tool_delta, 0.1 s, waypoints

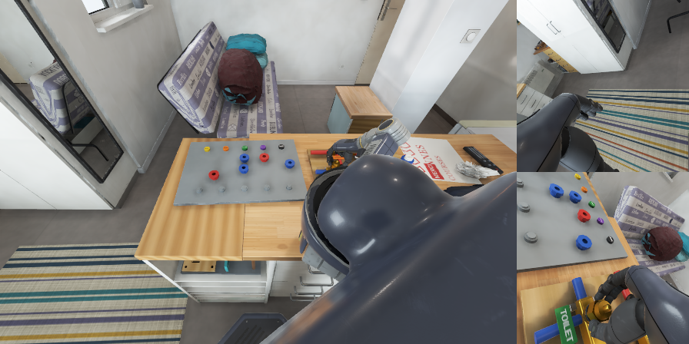R 310 564 548, 1 100 0, -68 1 73, 26, tips 15 26 124, 24 67 125, 6 67 125, -10 40 66, -21 39 60. L -509 485 -36, 0 100 0, 71 0 -71, 96, tips 15 12 123, 21 -106 124, 4 -106 125, -13 -107 122, -28 -104 102. Base. Head -45 48. Camera 1550, 0 74 67, 100 0 0

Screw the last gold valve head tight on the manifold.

R501500499499501493484t500508498i499497499m500497499r500500498l500500498 L499500500 B500500500 E504499
